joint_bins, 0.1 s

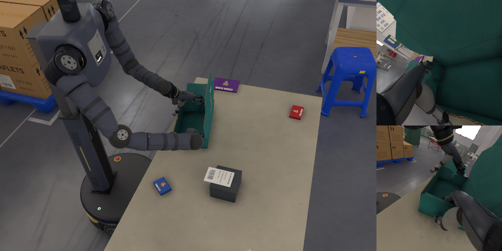R joints 43 25 -60 53 103 -72 -77, 484 -120 26, -30 15 -94, 5 99 14, 4, tips 16 39 122, 21 58 124, 4 59 124, -12 60 121, -28 60 109. L joints 11 6 -43 98 -25 -90 72, 473 76 59, 5 1 -100, -86 -51 -5, 96, tips 14 34 109, 21 -133 106, 3 -131 109, -13 -125 110, -29 -120 89. Torso joints 822. Base. Camera 734 -1203 1264, -15 69 -71, 99 14 -7

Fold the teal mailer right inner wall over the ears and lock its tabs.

129 125 128 122 128 126 125 0 128 128 128 128 128 128 128 128 128 128 128 128 128 128 128 128 128 128 127 128 128 128 255 128 128 128 128 128 128 128 128 128 128 128 128 128 128 128 128 128 128 128
